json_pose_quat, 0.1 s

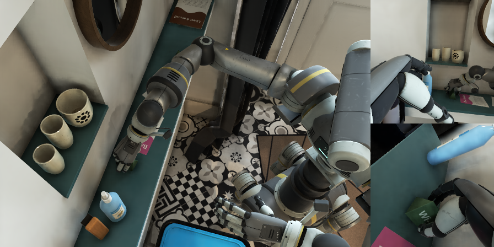R 656 -313 26, 20 -28 -94, 82 58 0, 44, tips 12 11 104, 20 68 105, 5 68 105, -8 34 55, -18 33 50. L 493 6 258, -3 -82 -58, -88 30 -38, 81, tips 13 10 103, 18 -89 104, 3 -89 105, -11 -90 102, -24 -88 86. Camera 696 116 954, -25 -42 -87, -86 51 0
{"right": {"position": [0.656, -0.313, 0.026], "rotation": [0.153, 0.452, 0.875, -0.078], "gripper": 0.044, "thumb": [0.012, 0.011, 0.104], "index": [0.020, 0.068, 0.105], "middle": [0.005, 0.068, 0.105], "ring": [-0.008, 0.034, 0.055], "little": [-0.018, 0.033, 0.050]}, "left": {"position": [0.493, 0.006, 0.258], "rotation": [0.247, 0.447, -0.767, 0.389], "gripper": 0.081, "thumb": [0.013, 0.010, 0.103], "index": [0.018, -0.089, 0.104], "middle": [0.003, -0.089, 0.105], "ring": [-0.011, -0.090, 0.102], "little": [-0.024, -0.088, 0.086]}}

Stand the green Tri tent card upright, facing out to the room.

{"right": {"little": [-0.017, 0.032, 0.050]}, "left": {"position": [0.492, 0.006, 0.258]}}
